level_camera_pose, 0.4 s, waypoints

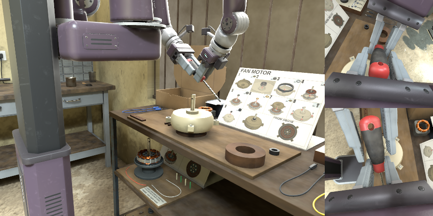R 142 97 873, -32 77 55, 77 -13 63, 27. L 123 76 892, 54 65 -54, -70 0 -71, 46. Base. Camera 352, 0 24 97, 100 -1 0
R536524468468577555577487563027 L531519473554565446430500429046 B500500500

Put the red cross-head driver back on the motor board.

R537526471466578553576489565000 L519508485555566449432500427046
